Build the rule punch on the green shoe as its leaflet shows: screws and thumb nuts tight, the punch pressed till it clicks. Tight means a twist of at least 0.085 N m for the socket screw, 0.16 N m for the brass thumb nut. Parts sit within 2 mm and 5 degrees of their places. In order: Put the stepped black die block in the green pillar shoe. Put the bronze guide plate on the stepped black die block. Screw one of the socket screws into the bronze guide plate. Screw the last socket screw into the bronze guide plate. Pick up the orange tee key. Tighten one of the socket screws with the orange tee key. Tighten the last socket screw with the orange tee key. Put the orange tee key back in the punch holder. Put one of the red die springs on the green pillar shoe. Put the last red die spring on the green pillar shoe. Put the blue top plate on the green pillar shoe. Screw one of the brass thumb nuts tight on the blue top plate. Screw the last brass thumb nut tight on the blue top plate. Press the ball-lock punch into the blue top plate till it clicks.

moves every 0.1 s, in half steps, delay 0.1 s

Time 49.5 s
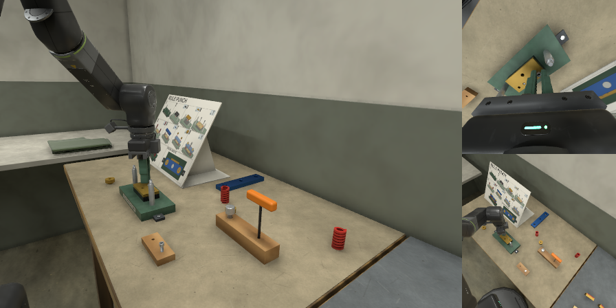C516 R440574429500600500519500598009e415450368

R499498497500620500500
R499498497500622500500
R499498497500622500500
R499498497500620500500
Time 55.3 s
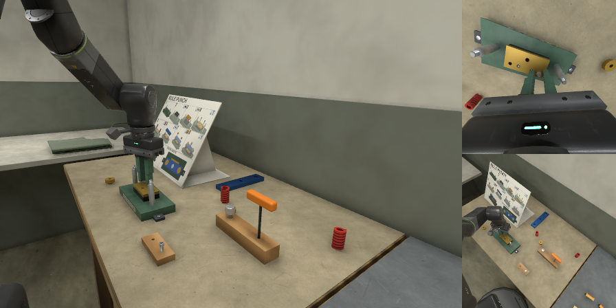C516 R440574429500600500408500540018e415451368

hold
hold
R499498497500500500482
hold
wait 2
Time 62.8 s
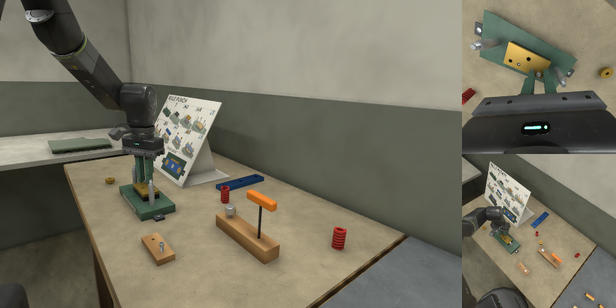C516 R440574429500600499408500538018e415451368

R499498497502500501482
hold
hold
hold
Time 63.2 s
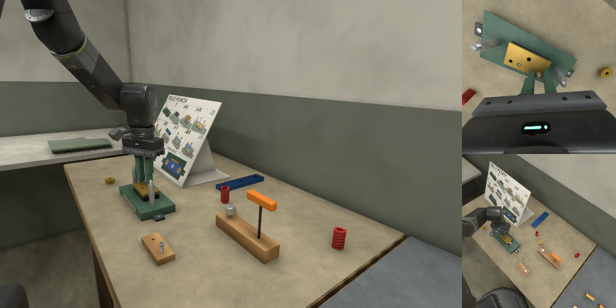C516 R440574429500600500408500538018e415451368

hold
hold
R500500500501528498500
R500500500500574500500
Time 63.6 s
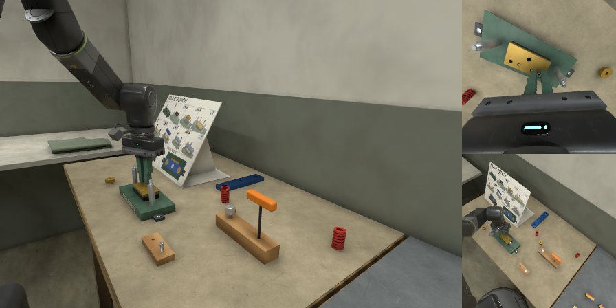C516 R440574429499600500408500538009e415451368

R500500500500608500500
R501500498500618500500
R501500498500620500500
R501500498500620500500
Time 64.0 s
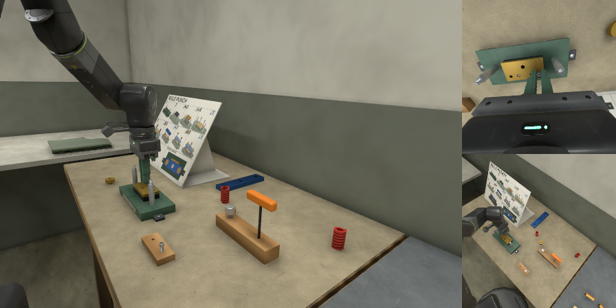C516 R440574429500600500453500588009e415451368

R501500498500620500500
R501500498500620500500
R501500498498622499500
R501500498498622499500
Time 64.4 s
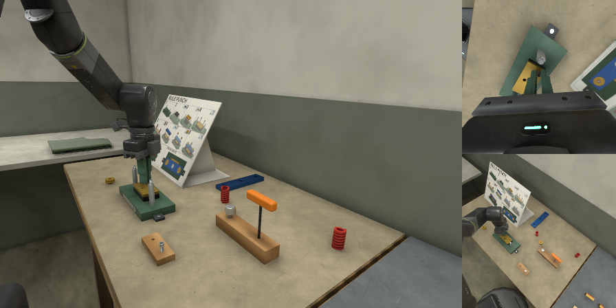C516 R440574429500600500540500592009e415451368

R499500497500620500500
R499500497500620500500
R499500497500620500500
R499500497500620500500
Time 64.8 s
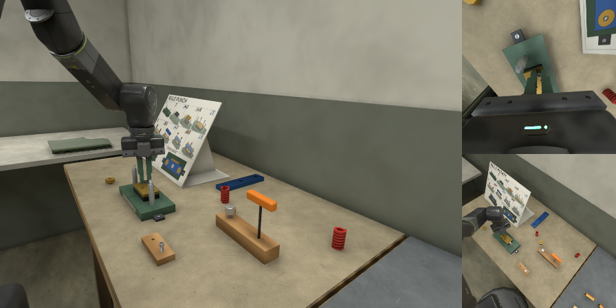C516 R440574430500600500597500526009e415451368

R499500497500620500500
R499500497500620500500
R499500497500620500500
R499500497500620500500
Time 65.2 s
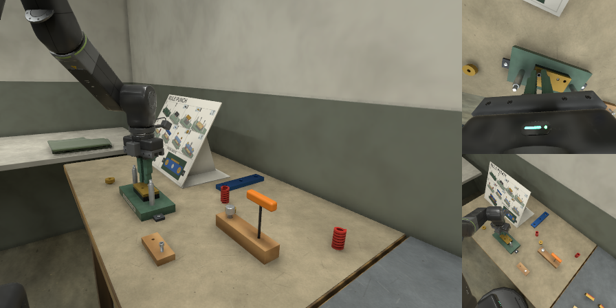C516 R440574430500600500581500441009e415451368

R499500497500620500500
R499500497500620500500
R499500497500622500500
R499500497500622500500
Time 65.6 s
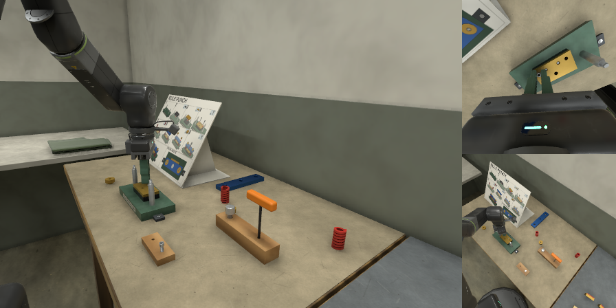C516 R440574429500600500505500400009e415451368

R498500499500620500500
R498500499500620500500
R498500499500620500500
R498500499500620500500
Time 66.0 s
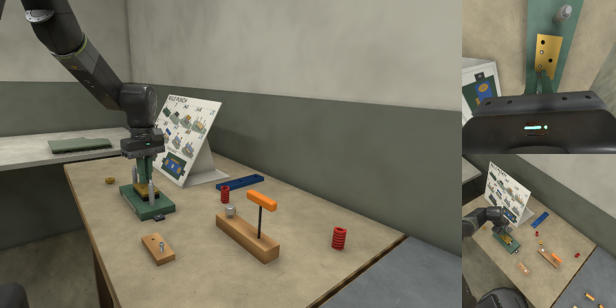C516 R440574429500600499425500434009e415451368

R498500499501594498500
R498498499503546499500
hold
hold
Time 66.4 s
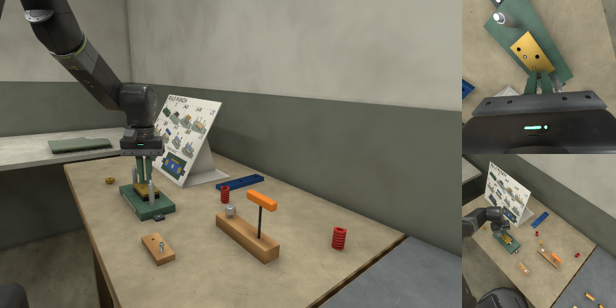C516 R440575429500600500400500493009e415451368

R500498500500500500521
hold
hold
hold
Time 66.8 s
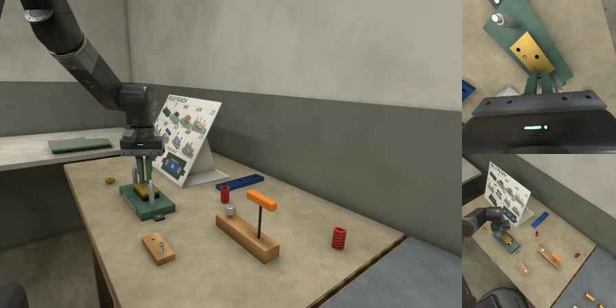C516 R440575429500600500400500493015e415451368

R499500497
hold
R500494496500498500500
R500474496500492500500
R504452488500480500500
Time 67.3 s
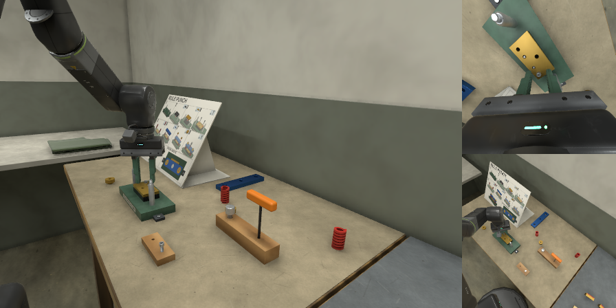C516 R440574429500600500400500493030e415451368

R514440465500458500500
R526442435500434500500
R535456414500414500500
R538474405500400500500
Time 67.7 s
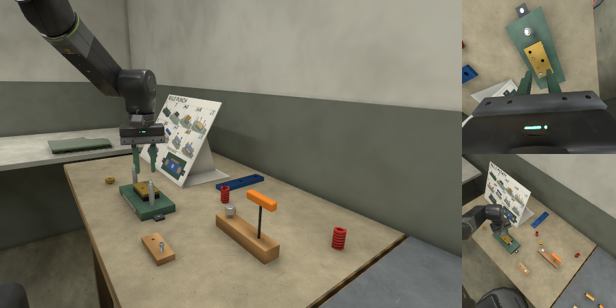C516 R443563422500600500407500463030e416444358

R538488405500394500500
R536494408500392500500
R535498410498392499500
R535498410498392499500
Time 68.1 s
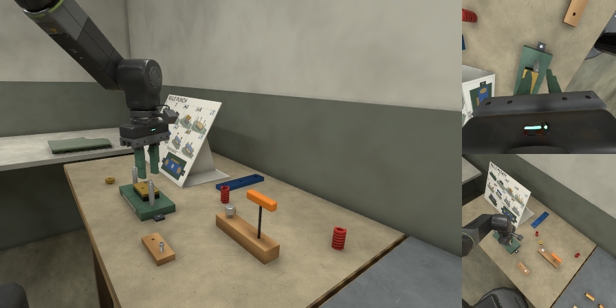C516 R451560403500600501458501409030e418437344

R536498408498392499500
R537500406498392499500
R539506403498392499500
R540512401500396500500
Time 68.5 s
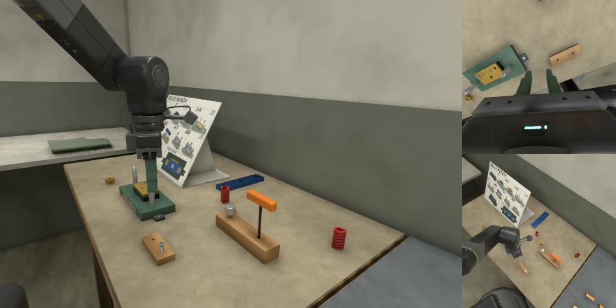C516 R459560383500600500536500407030e420433334

R536526408500408500500
R530540423498426499500
R518544453498452499500
R509540480498476499500
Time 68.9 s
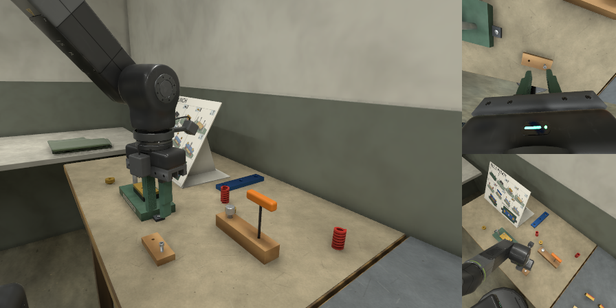C516 R467565364499600500587501450030e425432329

R501524494499490497500
hold
R498498499500500500500
hold
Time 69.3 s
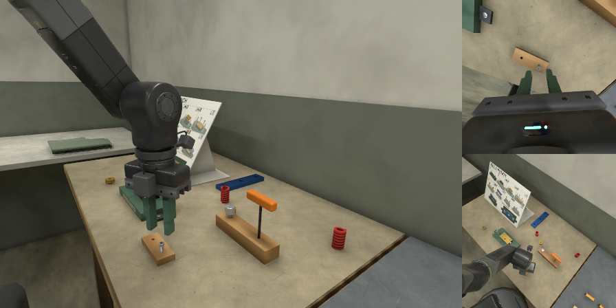C516 R468571362500600500592500460030e428434333

R501500498
R501504498
R500518500
R500534500
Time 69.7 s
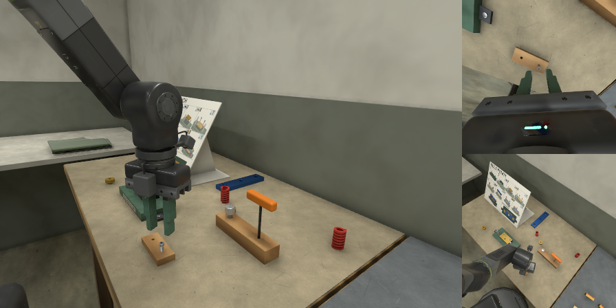C516 R468571362500600500592500460030e429434333

R500538500
R498530499
R499516497
hold
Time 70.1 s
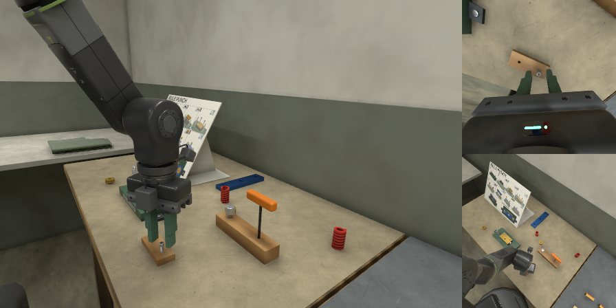C516 R468578362500600500592500460030e433437339

hold
R498500499
R498500499500500500470
hold
hold
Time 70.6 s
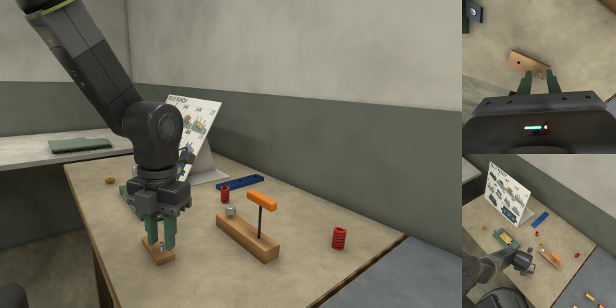C516 R468579362500600500592500460030e433438340

hold
hold
hold
R501496498
R500478500
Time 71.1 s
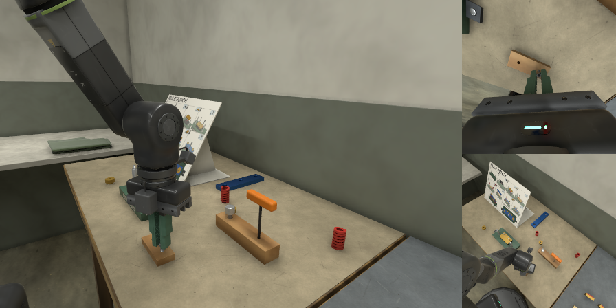C516 R468579362500600500592500460009e433438340

R499458502500494500500
R499444515500476500500
R499442536500456500500
R501452562500436500500
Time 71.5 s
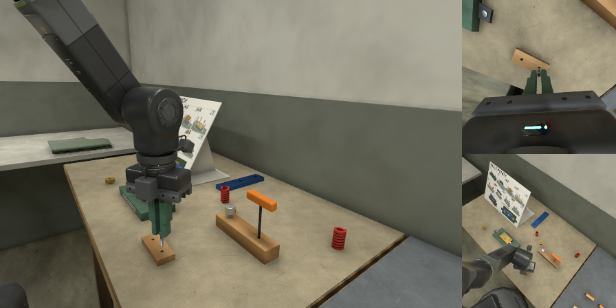C516 R468572363500600500595500467009e429435334

R500464580500420500500
R497474589500410500500
R493480589502404501500
R486484585502402501500
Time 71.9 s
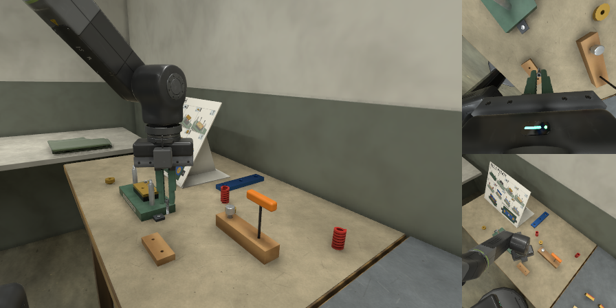C516 R468563379500600499597500523009e426435336

R477486581502404501500
R467484578500404500500
R459484576500404500500
R450486575502404501500
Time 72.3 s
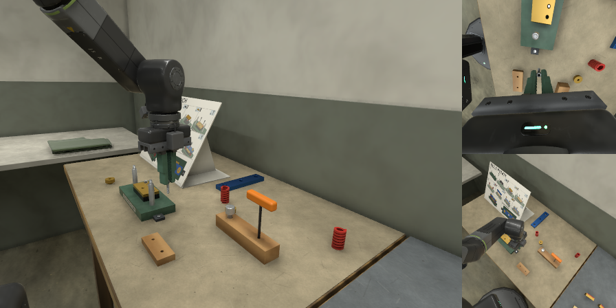C516 R463560397500600499558501582009e424437344

R446494575502408501500
R450514564502422501500
R460532549502440501500
R479538527502464501500
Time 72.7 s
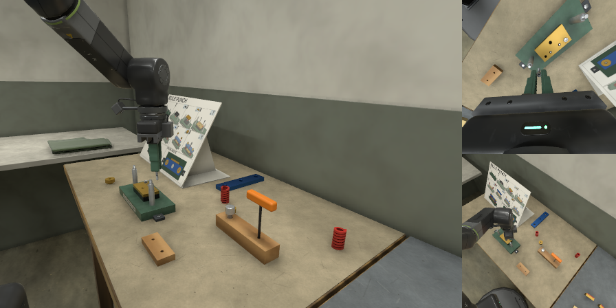C516 R452560413500600499495501600009e419440352

R493532508502482501500
R498518499
R499506497
hold
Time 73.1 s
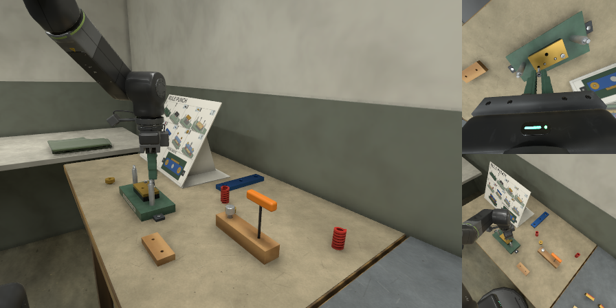C516 R449566417500600500477500597009e419444357

hold
R499502497
R499508497
R499510497
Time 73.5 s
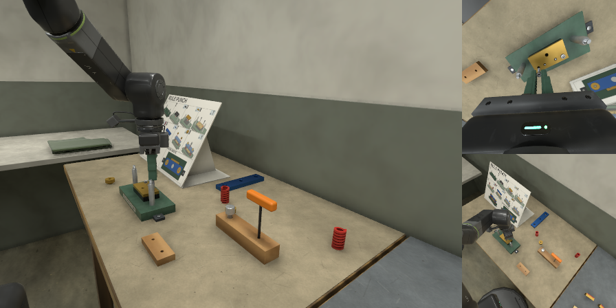C516 R449567417500600500477500597009e419444357

R499508497
hold
hold
hold
R501508498
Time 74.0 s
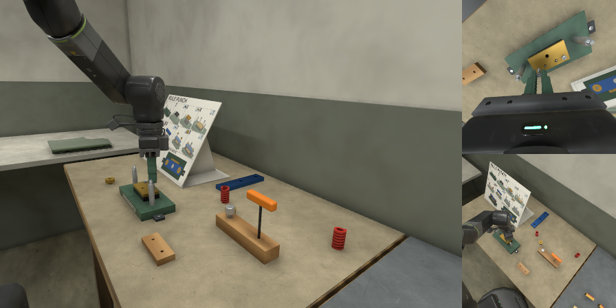C516 R449569417500600500477500597009e419444358

R501518498
R501524498
R501520498499508502500
R499510497501546503500
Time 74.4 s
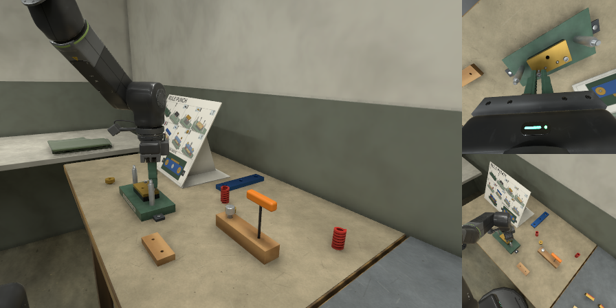C516 R449573417499600500478500597009e420446361

R499502497502588501500
R501500498500606500500
R499500497500610500500
R499500497500612500500
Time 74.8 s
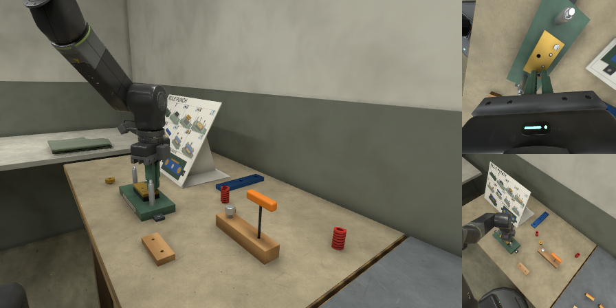C516 R449574417499600501540500592009e420447361

R499500497500612500500
R499500497500610500500
R499500497500610500500
R499500497500612500500
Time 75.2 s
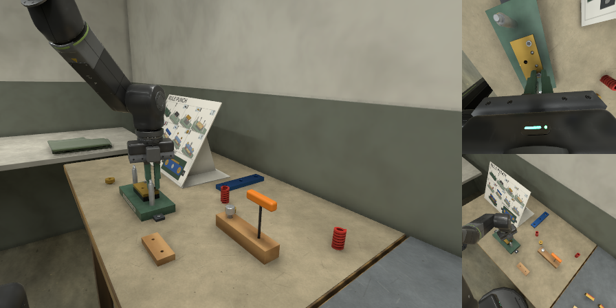C516 R449574417500600501597499523009e420446361

R499500497500612500500
R499500497499612502500
R499500497499612502500
R499500497500612500500
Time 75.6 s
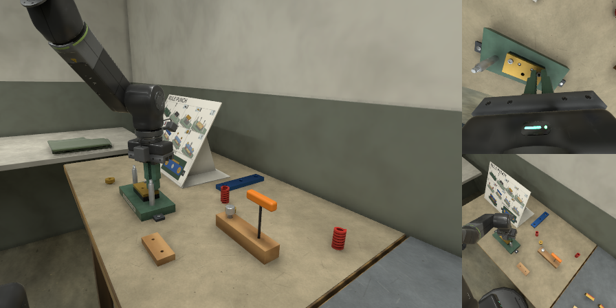C516 R449574417501600501582500443009e420446361

R499500497500610500500
R499500497500610500500
R498500499500612500500
R498500499500612500500
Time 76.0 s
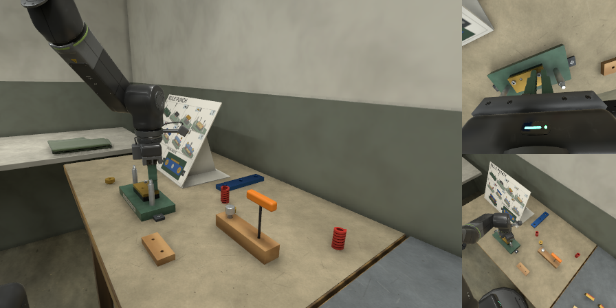C516 R449574417501600500524499403009e419447361

R498500499500612500500
R498500499502610501500
R498500499502610501500
R500500500500612500500
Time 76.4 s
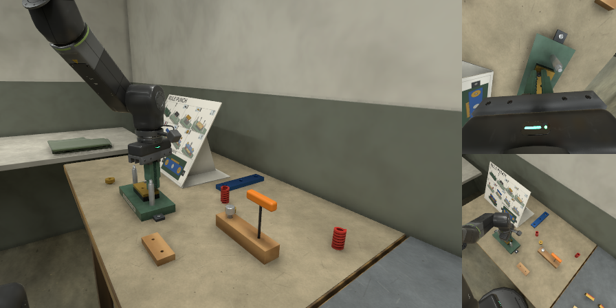C516 R449574417500600499437500422009e420447362

R500500500500612500500
R500500500501612498500
R500500500501604498500
R500500500502566501500
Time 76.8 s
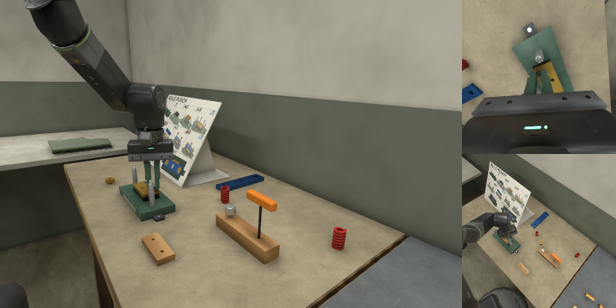C516 R449574417500600498401500484009e420447362

R500500500502524501500
hold
hold
R500500500500500500515
R500500500500500500509
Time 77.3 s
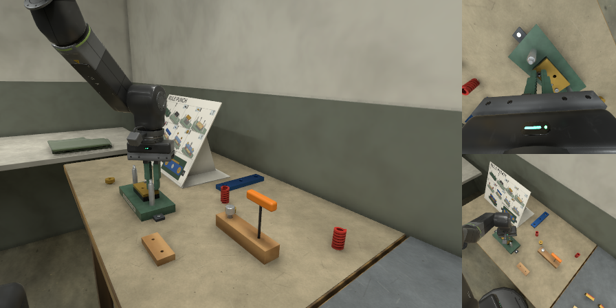C516 R449574417500600499400500504009e420447362

hold
hold
hold
R499496497
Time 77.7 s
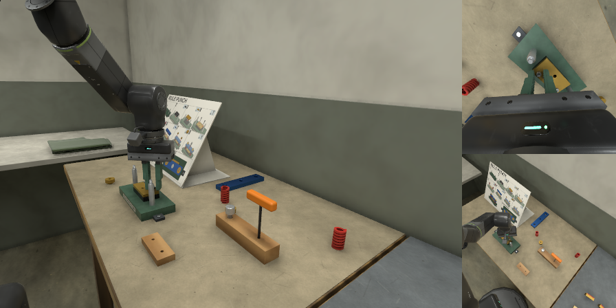C516 R449574417500600498400500504018e420447362

R499496497501490498500
R499498497501450498500
R499498497502406501500
R499498497502384501500
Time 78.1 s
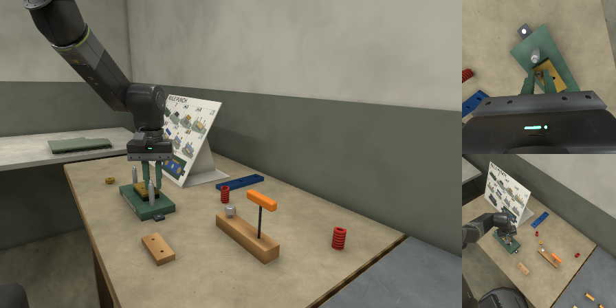C516 R449574417500600499402500479018e420447362

R499498497500380500500
R499498497500378500500
R501498498500378500500
R502500496500380500500
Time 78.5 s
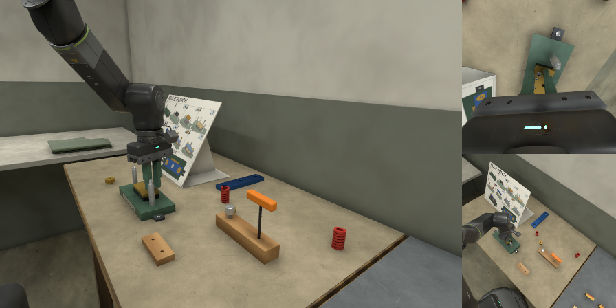C516 R449574417501600500456500410018e420447362

R499500497499380502500
R499498497499380502500
R501498498502380501500
R499498497502380501500
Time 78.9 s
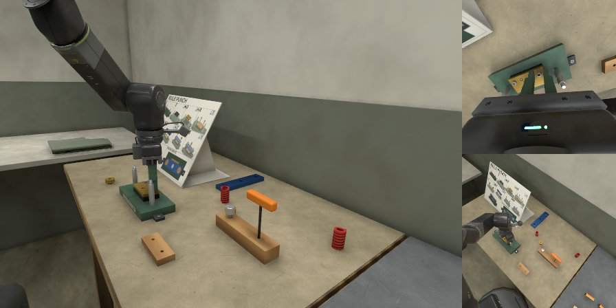C516 R449574417500600500542500409018e420447362

R499498497500380500500
R498498499498378499500
R498500499500378500500
R499500497500380500500
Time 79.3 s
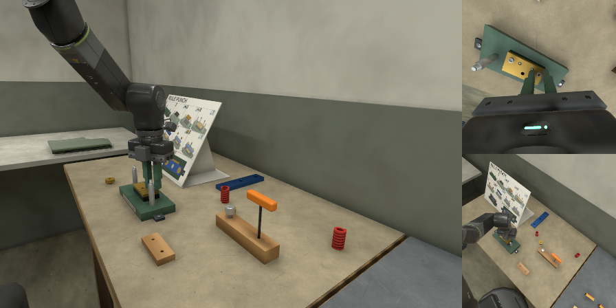C516 R449574417500600500599500488018e420447362

R502498496500380500500
R501498498500380500500
R499498497500380500500
R499498497500380500500
